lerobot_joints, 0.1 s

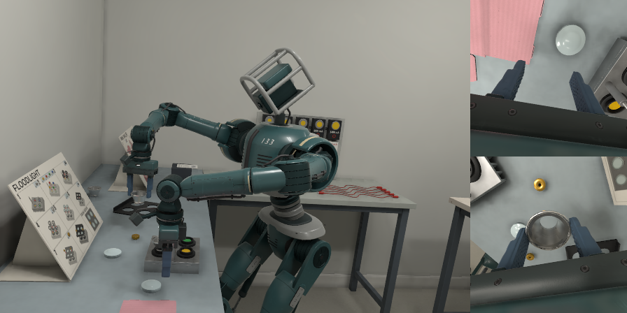R joints 109 37 -110 96 -76 80 7, 484 -170 153, 0 1 -100, 74 -67 -1, 59. L joints 97 38 -108 79 -81 77 17, 545 229 87, 0 -1 -100, -39 -92 1, 66. Torso joints 355. Base. Camera 919 1067 574, -54 -82 -20, -84 54 9
{"right_j1.pos": 109.0, "right_j2.pos": 37.4, "right_j3.pos": -110.3, "right_j4.pos": 95.9, "right_j5.pos": -75.5, "right_j6.pos": 79.7, "right_j7.pos": 6.8, "right_grip.pos": 53, "left_j1.pos": 97.4, "left_j2.pos": 37.7, "left_j3.pos": -108.5, "left_j4.pos": 79.1, "left_j5.pos": -80.9, "left_j6.pos": 76.9, "left_j7.pos": 16.7, "left_grip.pos": 60, "t1.pos": 354.6, "forward.pos": 0.0, "left.pos": 0.0, "turn_left.pos": 0.0}

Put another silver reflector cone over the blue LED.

{"right_j1.pos": 109.1, "right_j2.pos": 37.5, "right_j3.pos": -110.3, "right_j4.pos": 96.1, "right_j5.pos": -75.5, "right_j6.pos": 79.8, "right_j7.pos": 6.9, "right_grip.pos": 44, "left_j1.pos": 97.5, "left_j2.pos": 37.8, "left_j3.pos": -108.5, "left_j4.pos": 79.4, "left_j5.pos": -81.0, "left_j6.pos": 76.9, "left_j7.pos": 16.9, "left_grip.pos": 60, "t1.pos": 354.6, "forward.pos": -1.9, "left.pos": -1.1, "turn_left.pos": 0.8}
